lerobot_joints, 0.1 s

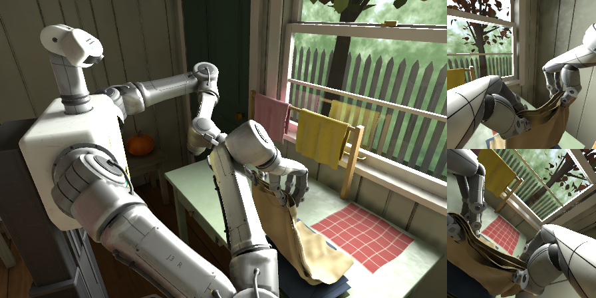R joints 43 56 -31 144 44 -104 55, 545 -231 1142, 10 -14 -99, 97 21 7, 1, tips 16 32 134, 24 48 134, 6 50 135, -11 52 131. L joints 92 39 -101 135 7 -71 151, 511 -118 1142, 18 -63 -76, -97 3 -26, 1, tips 16 -37 135, 26 -54 136, 7 -55 137, -11 -51 132. Torso joints 799. Base. Camera 218 -732 1598, 25 85 -46, 96 -29 -2
{"right_j1.pos": 43.3, "right_j2.pos": 56.2, "right_j3.pos": -31.1, "right_j4.pos": 143.7, "right_j5.pos": 44.4, "right_j6.pos": -104.0, "right_j7.pos": 55.5, "right_grip.pos": 1, "right_thumb_x.pos": 15.6, "right_thumb_y.pos": 32.2, "right_thumb_z.pos": 133.6, "right_index_x.pos": 23.9, "right_index_y.pos": 48.2, "right_index_z.pos": 133.6, "right_middle_x.pos": 6.2, "right_middle_y.pos": 49.9, "right_middle_z.pos": 134.8, "right_ring_x.pos": -11.3, "right_ring_y.pos": 51.6, "right_ring_z.pos": 131.2, "left_j1.pos": 91.8, "left_j2.pos": 39.3, "left_j3.pos": -101.4, "left_j4.pos": 135.4, "left_j5.pos": 7.2, "left_j6.pos": -71.2, "left_j7.pos": 150.7, "left_grip.pos": 1, "left_thumb_x.pos": 16.3, "left_thumb_y.pos": -37.5, "left_thumb_z.pos": 135.0, "left_index_x.pos": 26.4, "left_index_y.pos": -53.8, "left_index_z.pos": 135.7, "left_middle_x.pos": 6.5, "left_middle_y.pos": -55.0, "left_middle_z.pos": 136.9, "left_ring_x.pos": -11.1, "left_ring_y.pos": -51.1, "left_ring_z.pos": 131.8, "t1.pos": 798.6, "forward.pos": 0.0, "left.pos": 0.0, "turn_left.pos": 0.0}

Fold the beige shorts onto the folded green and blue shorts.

{"right_j1.pos": 41.2, "right_j2.pos": 55.0, "right_j3.pos": -29.7, "right_j4.pos": 144.3, "right_j5.pos": 44.3, "right_j6.pos": -105.5, "right_j7.pos": 54.6, "right_grip.pos": 0, "right_thumb_x.pos": 20.6, "right_thumb_y.pos": 71.1, "right_thumb_z.pos": 115.6, "right_index_x.pos": 18.1, "right_index_y.pos": 29.1, "right_index_z.pos": 122.6, "right_middle_x.pos": 4.7, "right_middle_y.pos": 38.6, "right_middle_z.pos": 128.4, "right_ring_x.pos": -11.3, "right_ring_y.pos": 51.5, "right_ring_z.pos": 131.2, "left_j1.pos": 90.9, "left_j2.pos": 38.5, "left_j3.pos": -101.7, "left_j4.pos": 136.1, "left_j5.pos": 7.2, "left_j6.pos": -72.1, "left_j7.pos": 151.4, "left_grip.pos": 0, "left_thumb_x.pos": 22.3, "left_thumb_y.pos": -82.2, "left_thumb_z.pos": 111.8, "left_index_x.pos": 17.7, "left_index_y.pos": -29.6, "left_index_z.pos": 122.7, "left_middle_x.pos": 5.3, "left_middle_y.pos": -39.1, "left_middle_z.pos": 128.4, "left_ring_x.pos": -11.1, "left_ring_y.pos": -51.6, "left_ring_z.pos": 131.6, "t1.pos": 798.2, "forward.pos": 0.0, "left.pos": 0.0, "turn_left.pos": 0.0}
